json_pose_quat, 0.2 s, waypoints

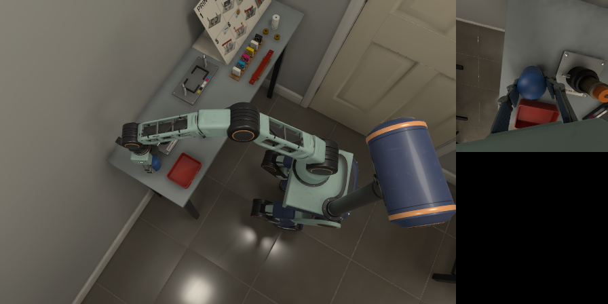R 641 142 44, 0 1 -100, 22 -97 -1, 56. Base. Camera 264 400 1252, 8 -30 -95, -96 -27 0
{"arm": {"position": [0.641, 0.142, 0.044], "rotation": [0.006, -0.994, -0.112, -0.001], "gripper": 0.056}, "base": [0.000, 0.000, 0.000]}

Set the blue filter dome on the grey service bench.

{"arm": {"position": [0.641, 0.142, 0.041], "gripper": 0.048}}
